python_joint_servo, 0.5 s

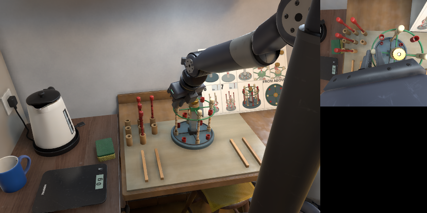R joints -36 24 93 1 32 -2, 479 311 168, 40 31 -86, 60 -80 0, 14. Torso joints 472. Base. Camera -265 261 623, 84 13 -53, 14 -99 -2
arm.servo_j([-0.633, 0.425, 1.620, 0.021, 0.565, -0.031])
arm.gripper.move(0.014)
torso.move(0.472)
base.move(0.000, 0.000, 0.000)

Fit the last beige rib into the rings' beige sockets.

arm.servo_j([-0.637, 0.425, 1.619, 0.002, 0.568, -0.015])
arm.gripper.move(0.025)
